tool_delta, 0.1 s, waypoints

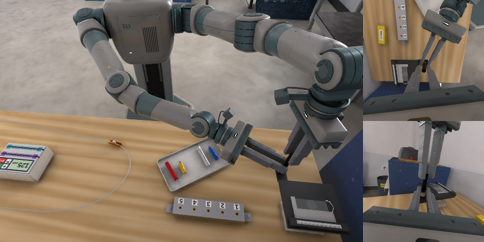R 269 533 285, 85 11 -52, -52 0 -86, 18. L 272 476 282, 1 100 -5, -3 5 100, 23. Camera 635, -2 76 65, 100 3 0

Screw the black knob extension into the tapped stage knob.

R501501500500500500482 L500501500501499406500
